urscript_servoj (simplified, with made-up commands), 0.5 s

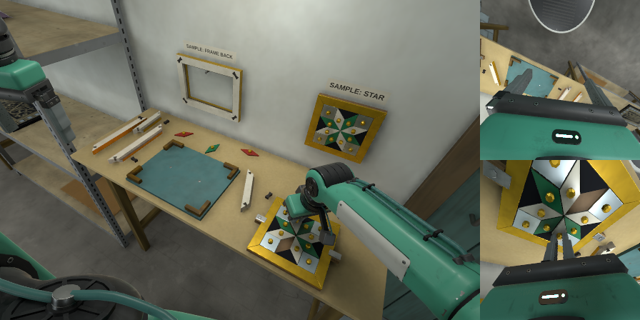R joints 52 87 -70 116 80 -60 4, 475 -467 780, 23 12 -97, -44 90 0, 11. L joints 112 27 -81 126 -63 94 -79, 356 49 1060, 0 0 -100, 0 100 0, 110. Torso joints 537. Camera 83 -368 1325, 72 12 -68, 20 -98 4
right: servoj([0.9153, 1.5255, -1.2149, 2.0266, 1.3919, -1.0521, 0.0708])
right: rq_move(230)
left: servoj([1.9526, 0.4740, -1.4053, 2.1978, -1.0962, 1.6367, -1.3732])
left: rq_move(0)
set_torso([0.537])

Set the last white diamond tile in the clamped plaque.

right: servoj([0.9068, 1.5181, -1.2196, 2.0188, 1.3888, -1.0416, 0.0559])
right: rq_move(255)
